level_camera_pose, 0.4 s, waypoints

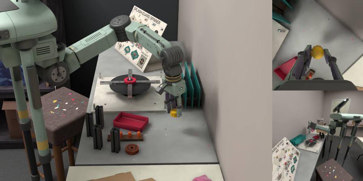R 145 823 1363, 8 100 5, 58 -1 -81, 38. Base. Camera 908, -1 47 88, 100 2 0
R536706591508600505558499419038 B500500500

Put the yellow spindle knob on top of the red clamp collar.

R517699624504600508588500452000
